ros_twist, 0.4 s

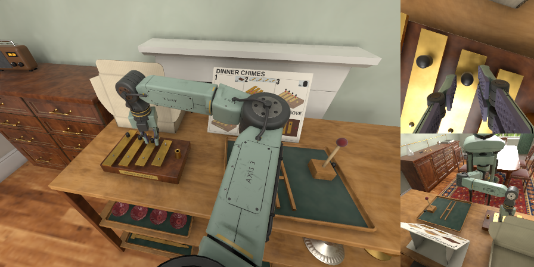R 753 117 81, 17 -2 -99, -4 -100 1, 28. Base. Camera 240 -11 532, 75 -10 -65, -13 -99 0

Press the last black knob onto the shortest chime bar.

twist: {linear: {x: -0.009, y: -0.104, z: 0.099}, angular: {x: 0.01, y: 0.01, z: -0.04}}
gripper: {position: 0.028}
cmd_vel: {linear: {x: 0.000, y: 0.000}, angular: {z: 0.000}}
